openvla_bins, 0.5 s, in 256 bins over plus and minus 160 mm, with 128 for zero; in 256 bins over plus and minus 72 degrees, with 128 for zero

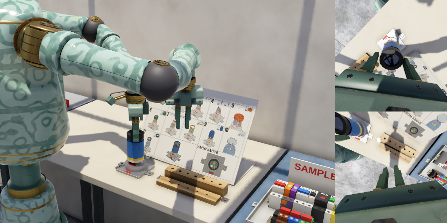R 45 40 1291, -2 93 37, 99 -2 12, 17. L -111 78 1450, -2 93 37, -11 -37 92, 67. Base. Camera 748, 2 -93 -37

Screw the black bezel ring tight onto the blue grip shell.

128 128 128 128 128 128 39 128 128 128 128 127 128 138 128 128 128
